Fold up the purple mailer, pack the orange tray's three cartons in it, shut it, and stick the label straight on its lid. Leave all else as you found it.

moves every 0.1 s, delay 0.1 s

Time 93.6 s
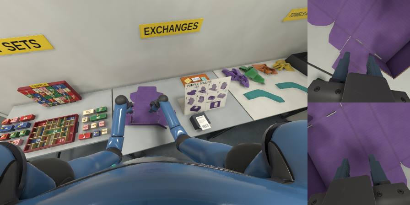C556 R497698365462590522542495591045e543644276 L448688358504596527552521417040e445646264

R531490507501529503500 L482504521505476492500
R531493509500528503500 L483507521504476492500
R532496509499528503500 L484508521504476491500
R532500510498528503500 L486511521503476491500
R531503511496528503495 L487514520501476490500
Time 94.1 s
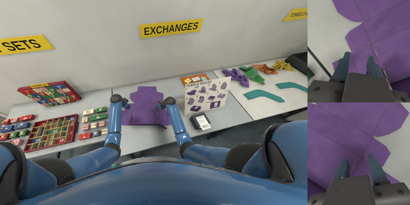C556 R514695369474588539583500556045e548646268 L440692369505593536586514451040e443644269

R530508513495528503500 L490516519500477490500
R526512515495528503500 L493520517499477489500
R518520516493527502500 L497525514498477489500
R510525514491524501500 L499525511497478490500
R504517508494515500500 L500515506498487494500
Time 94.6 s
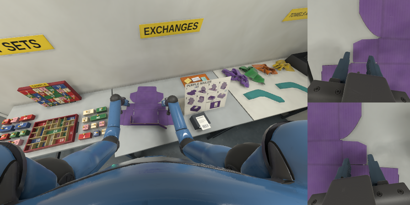C556 R526703377490592537599508507040e547644277 L436704378508593536600494493040e441641278

R501505502498505500500 L500505501
hold
L500499498500500500500
hold
hold
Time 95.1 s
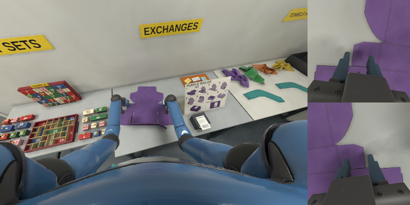C556 R526705378491593536600508503040e546643279 L436705378509593535600492496040e440640279

L500500500
hold
hold
hold
R499511498 L501510497
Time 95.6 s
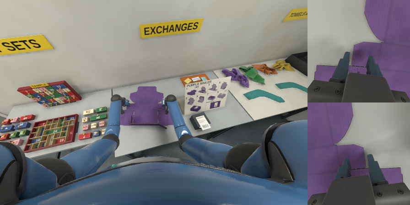C556 R526705377491593536600508503040e547643278 L436705378509593535600492496040e440640278

R498522497 L502520496
R498520497 L502518497
R498511499 L501510500
L501505500
R499502500 L502501500
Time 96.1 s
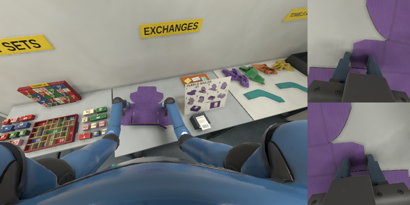C556 R526712377492593536600508503040e546643279 L437712377509593536600492496040e441640279

R494502500 L506501500
R490502500 L510501500
R491502500
R494501500 L504500501
R494494500 L505494501
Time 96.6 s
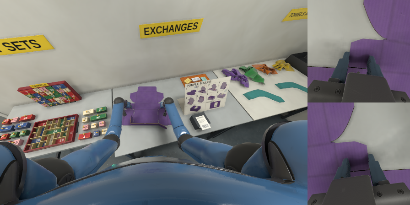C556 R524712377493593536600506502043e545643279 L439712377507593535600493497042e441641278

R492486501 L506486501
R490479501 L509480500
R487477500 L513478499
R483478499 L517479499
R482482500500499503500 L518483499500501496500
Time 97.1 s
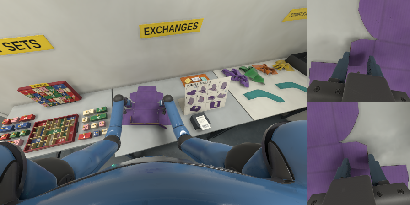C556 R521702377494593536600506502042e544643279 L442701378507593536600494497042e443641277

R492493500499497509500 L507494499499503491500
R506503499499495515492 L493505499499505486492
R515510499500494516500 L484511499499505484500
R518512500500494516486 L482513499500505484486
R517517500500495516500 L483517499501506484500
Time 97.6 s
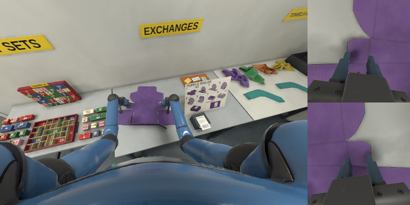C556 R524703376470589534595528511026e550644277 L439703376530589533595472489029e437640279

R512519499501495514500 L488520499501506486496
R496509499500497509500 L503509499500503491500
R481495499 L519494499
R474484498500499502500 L526483498500501498500
R468479497498497505496 L533480496498503495500
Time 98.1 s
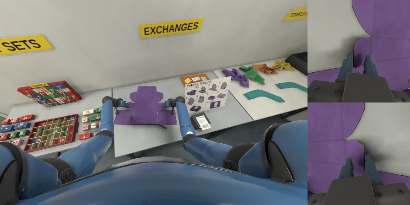C556 R521704376455583532589542515027e551644278 L442704376545583532589458484025e435638281

R470479500494497508500 L530479500494503492500
R470485501490497511500 L530486501490503489500
R468495501490497508500 L531495502489502492500
R467504501491498504500 L533503501491502496500
R469513500494500502500 L532512500494501498500
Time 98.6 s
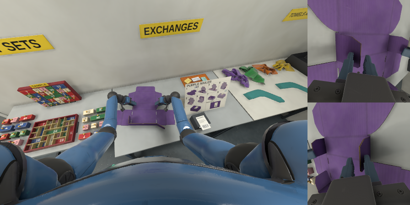C557 R503699376443580518582555512025e547639287 L459699376557580517582444488025e438634288

R472519499496500501500 L528519499496500499500
R480523497497500500500 L520523498497500500500
R487529495497500500500 L512523499498500500500
R492530494 L504516502
R497528494497499501493 L500508504
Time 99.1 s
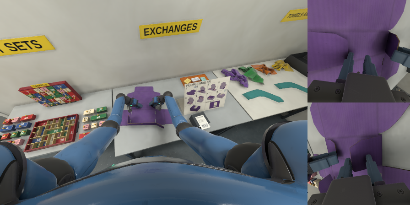C556 R493704380444581516583556510034e542636296 L469708377558581513582443490024e441631298

L499505504499500501503
hold
R503502501500500501500 L501500501500500500500
R504499499500500500508 L498497499500500500505
R511485500498500499500 L490483499498500501500
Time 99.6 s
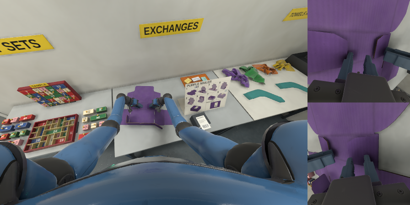C556 R493708376442581513582557509031e543636294 L469708376558581512582443491031e441631295

R520472501496501497500 L480470501496499503503
R525470502495501493500 L475469502495499507500
R528477500494501489500 L473477500495499511500
R526483500496501486500 L475484500496499514500
R521488500497501484511 L480488500497499515492
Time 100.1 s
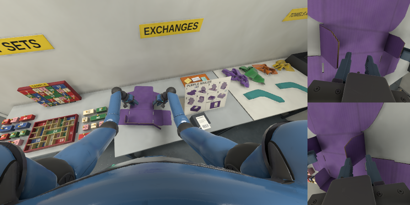C556 R506696376455589507590544503032e545636293 L456696376544590506590456497034e439632293

R514481500498501484500 L487480500498499515500
R507472499499501485520 L492472501500501514483
R495481494502501489500 L496480507505511512500
R484495489504500494513 L500493514510522509482
R479503487504500496500 L501500516511526508500
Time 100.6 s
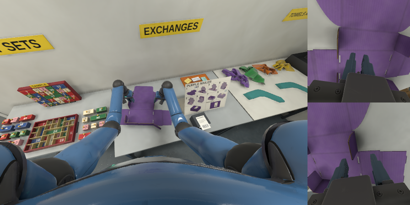C556 R507687373477597508597523501062e541637292 L452686379523597508596479480008e443631295

R478504487503500496509 L501501517511527508492
R478504487503500497500 L501500517511527508500
R478505487504500497508 L501500516510527509500
R480506486504500496500 L501501515509527510500
R481508485502500496508 L501502514508528510500
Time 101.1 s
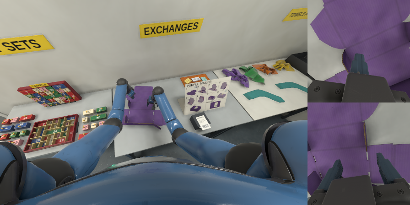C556 R495690366484598515599516502079e536639284 L453687388513598518574503432000e445628298

R483512485501501496500 L499506510506528510500
R486516485500501495507 L499511507505528510500
R489519485499501494500 L499514505503528511500
R491519486499501494500 L499514503502528511500
R491520485499501494500 L499514503501528511500
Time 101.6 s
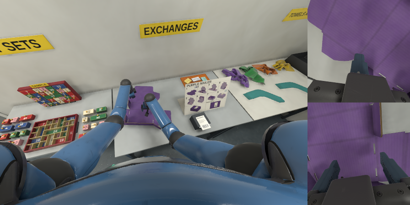C556 R487699358494599515600506500094e532640281 L453693392504598521526519405000e447626301

R492518486499501494500 L499514502501526510500
R495510491 L499508501500516506500
R498503497 L500502500500505502500
hold
L500500499500500500500
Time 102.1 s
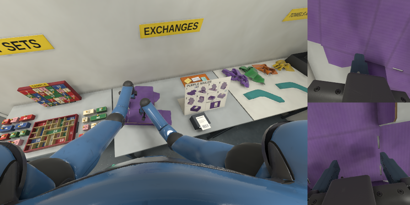C556 R485704354500599514600500500094e530640280 L452697393500598521500521402000e448624302

hold
R499501500 L499501500
R490507501500501500500 L490507502
R480513502 L481513503500501500500
R475516502500501500500 L477516503500502500500
R476517501500501500500 L478516503
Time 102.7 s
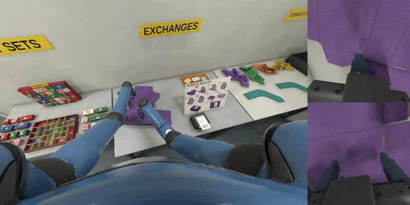C556 R479708355500599514600500499094e525637284 L447701394500598520498520402000e445622305

R486513501500501500500 L486509501
R496509500 L496502498
R501508499 L501500495
R502511498 L501498494
R502512498 L500492490
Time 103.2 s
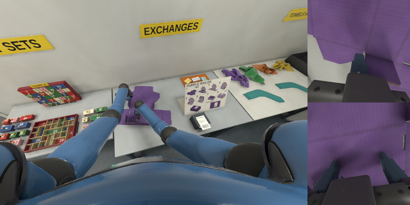C556 R473713356500599515600500497093e521634288 L442704394500598521498521402000e443622305

L499487484
L499485480
L499485477
L499488474
L499492472
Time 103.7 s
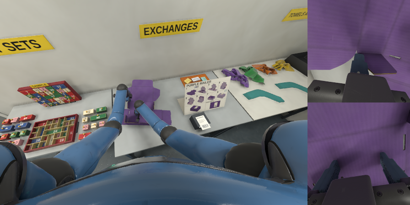C556 R473713356500599514600500497093e521634288 L442695384500598522498522403000e443634290

L498497471
L498501471
L499506472
R502508498499500500489 L499508475
R502488498 L499507484
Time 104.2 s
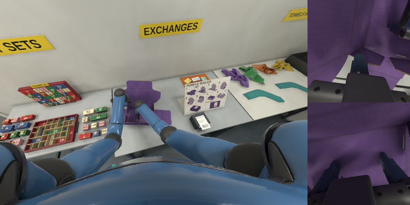C556 R473713356500599514600500497093e521634288 L441693369500598522498522402000e444642276

R503466499500500500469
R508452502
R517455500500500500473
R526464500
R534473502500500500497
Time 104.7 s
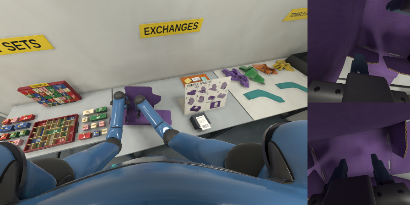C556 R479694355500599514600500498047e527638283 L441694366500598521498521402000e444643274

R543484502
R548496502500500499481
R535519502
R517540501500500500489
R506550500
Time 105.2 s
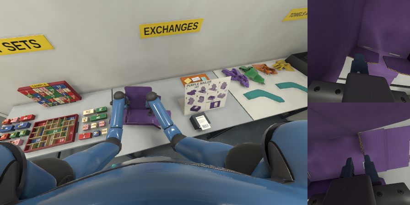C556 R498694356500599514600500498021e536642278 L441694366500598521498521402000e443643274

R502549500
R500533500
R500515500500500500480
R500505500
hold
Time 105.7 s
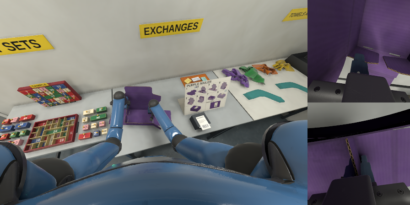C556 R500712356500599514600500498007e536642278 L441694366500598521498521402000e444643274

R500501500
R500502500 L499501499500499499514
R500507500 L493490496500494498500
R500513499 L486480493500487498524
R501513498 L479484492501480496500
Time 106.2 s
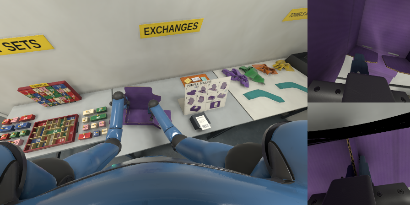C556 R499712357500599515600500498007e536642279 L439691365501598521505521402010e443643273

L474496491501475495515
L471502492500473494500
L471502493501473494507
L472501492501473495500
L473502491500472495500
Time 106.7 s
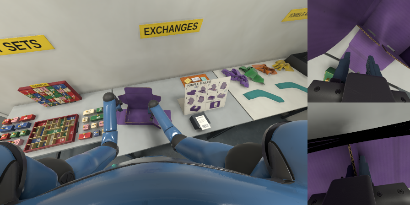C556 R499713357500599515600500498007e536642279 L425688359500597524551520417040e439645268

L473504493499472494500
L473507495498473494500
L475511496496473494500
L477516497494474493503
L480520498492474493500
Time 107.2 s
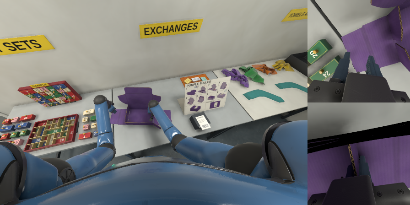C556 R499713358500599515600500498007e536642279 L410692355500598519588509454040e435644270

L483523499490475493500
L489526499488476493500
L496526499487479493500
L499517500491487495500
hold
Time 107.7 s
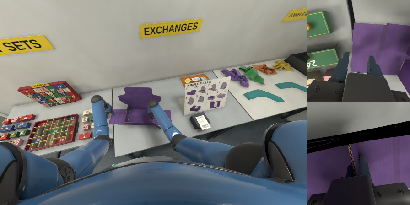C556 R499713357500599516600500498007e536642279 L404705354508600500600492496043e429638281

hold
hold
hold
hold
L500502503
hold
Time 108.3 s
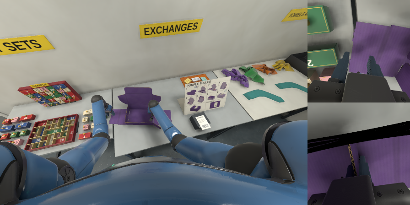C556 R499713358500599515600500498007e536642279 L404705354509600500600491498043e429638281

L500502503
hold
hold
hold
R500508499
R500504500 L501501501
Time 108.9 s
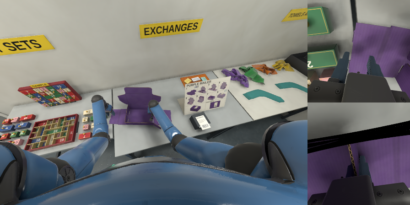C556 R499712357500599515600500498007e536642279 L404705354509600500600491498043e429638281

R505503498 L505500499
R510503495 L510500496
R514503493 L512500493
R514503492 L513500493
R514503492 L513500494
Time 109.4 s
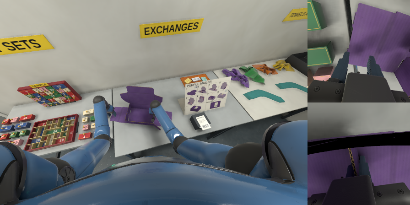C556 R504712355500599515600500498007e539644275 L409705351509600500600491498043e432640277

R514503492 L512500494
R514503493 L512500494500499500500
R513503493499500499500 L511501495
R509503495 L507500497
R505504497
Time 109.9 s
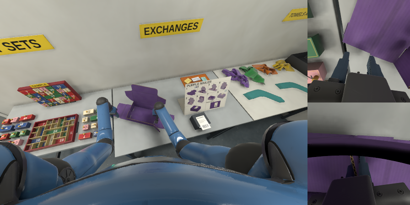C556 R510712352500599514600501498007e542645271 L415705348509600500600491498043e435642273

R502507499
R502511499
R502512499 L500501501
hold
hold
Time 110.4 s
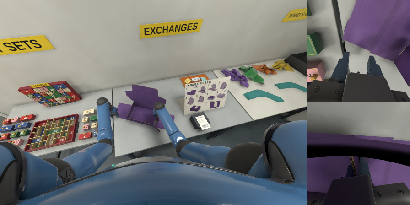C556 R510713353500599515600500498007e542645272 L415705349509600500600491498043e435643274

hold
R502511499 L505502525508500500500
R502509499 L509502547516500500500
R502508499 L510501555519500500500
R502507499 L511501556520500500500
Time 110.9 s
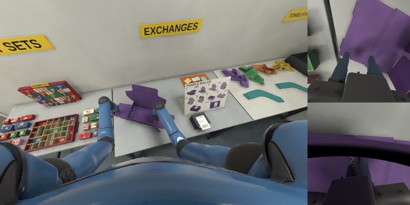C556 R510713352500599515600501498007e542645271 L418706364509598519600492497043e435641277

R502506499 L511501555519500500500
R502504499 L511500554518500500500
R502503499 L512502553514500500500
R502502499 L512505548508500500500
R501501499 L508511533
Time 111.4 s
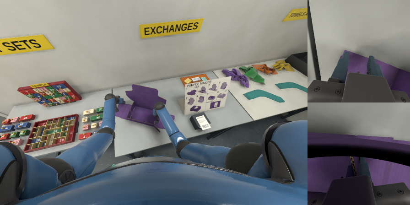C556 R510712352500599515600501498007e543645270 L424707392509589544600493495043e435633291

R501500499 L504516514
L500511496
R502500499 L497503484
L496501477
L497501474500500499500
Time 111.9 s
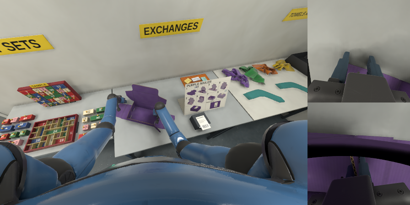C556 R511712351500599514600500498007e542645270 L424712390509589545600493494042e434634289

L497502473
R501500500 L497502474
L498502475500500500500
R501500500 L500501475
R501500500 L500501474
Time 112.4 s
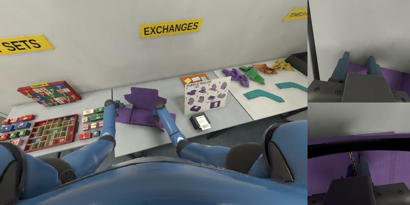C556 R511712351500599513600500498007e543645270 L423712376509588546600493494043e436642273

L500501477
L500501486
L499500494498500500500
R500502501 L497491492494500500500
R500504501 L494483485488500500500
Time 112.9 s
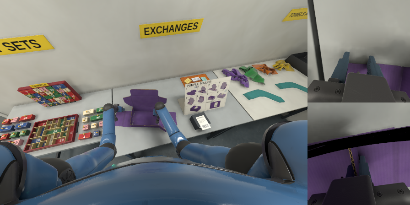C556 R511712351500599514600500498007e542645270 L422710368509590542600492494043e437644267

R501506499 L491486474482500500500
R501508499 L489493465478500500500
R501510499 L488497461476500500500
R501511499 L488498464477500501500
R501512499 L493499478485500501500
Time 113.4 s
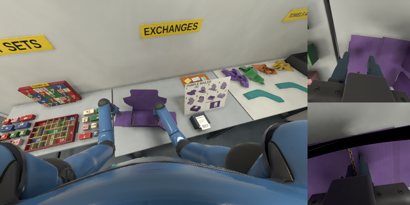C556 R511713353500599514600500498006e542645272 L416706351509599505600492498043e435643272

L498500494494500500500
hold
hold
L500513501
L500524500500499500500
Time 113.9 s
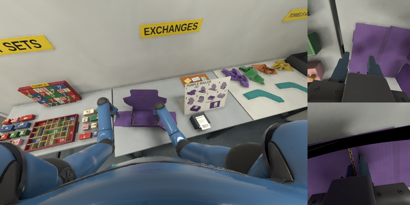C556 R511713353500599514600500498006e542645272 L416707349509600500600491498043e435643273

L501522500
L501513501
L501506502
L502503502
L506503502
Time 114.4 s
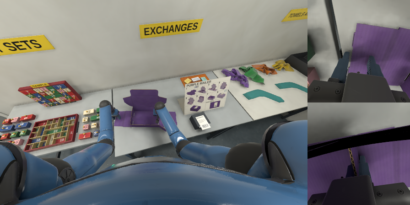C556 R511713353500599514600500498006e542645272 L416713349508600500600492499043e435643274

L510503502
L509503501
L506502501
L506497501499500498500
L506491501
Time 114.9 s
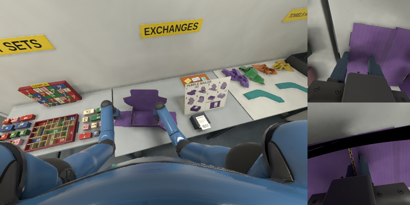C556 R512713353501599514600500498006e543645272 L418713348507600500600493499045e436643273

L507485502
L509483502
L513482501
L515482501
L519484501
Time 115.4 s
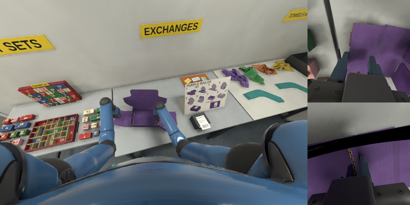C556 R511713353501599514600500498006e543645272 L421702348507600500600493499044e437644272

L521486502
L524489502
L524492502500500498485
L517498502
hold
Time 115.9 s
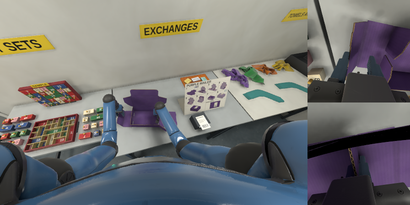C556 R511713353500599514600500498006e542645272 L430695348507600500600493500043e440644271

hold
hold
hold
L500505502500501497485
L485505502500501489500
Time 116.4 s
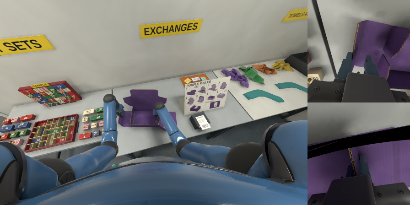C556 R511713353500599514600500498006e542645273 L430695348508600500600492499016e439644271

L469506502499500481484
L462509502499500477500
L463513502500500477500
L471518502500500480500
L481523502500500482500
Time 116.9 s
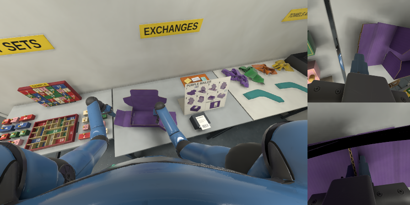C556 R511713352500599514600500498006e543645272 L412701348546589499589454499000e424638280

L493526501500500486500
L505527501500500492500
L508520501500500496500
L504509501
hold
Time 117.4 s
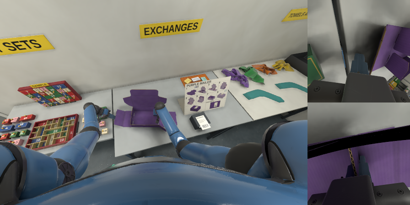C556 R511713353500599514600500498006e542645272 L412711348559581500581441499000e416631287

hold
L509502501
L519502502
L522502502
L522501501
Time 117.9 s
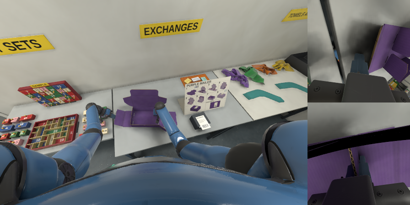C556 R511713353500599514600500498006e542645272 L418711348559581500581441499000e420634284

L522501501
L521500502500500500514
L516493503502500500500
L510484504504500500534
L509478505505500499500
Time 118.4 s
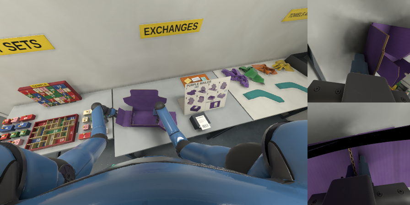C556 R511713353500599514600500498006e542645272 L428708349558581503581442497000e427639278

L510476508505500499540
L511480510505500500539
L512483510505500500531
L516485511505500499500
L521486511505500499500
